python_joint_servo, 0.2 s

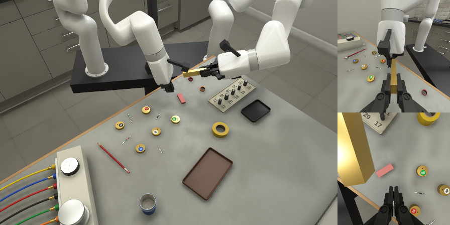R joints 140 0 -99 127 14 37 -41, 438 21 92, 12 30 -95, 95 -32 2, 2. L joints 89 -47 -83 132 27 59 -105, 448 163 167, -16 -93 -34, -98 17 0, 11. Camera 1107 -63 757, -63 8 -77, 12 99 0
right.servo_j([2.441, -0.002, -1.734, 2.212, 0.242, 0.653, -0.712])
right.gripper.move(0.002)
left.servo_j([1.549, -0.827, -1.449, 2.306, 0.472, 1.037, -1.839])
left.gripper.move(0.011)

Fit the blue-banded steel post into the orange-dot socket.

right.servo_j([2.507, 0.017, -1.801, 2.059, 0.320, 0.912, -1.087])
right.gripper.move(0.000)
left.servo_j([1.548, -0.828, -1.448, 2.307, 0.473, 1.037, -1.839])
left.gripper.move(0.000)
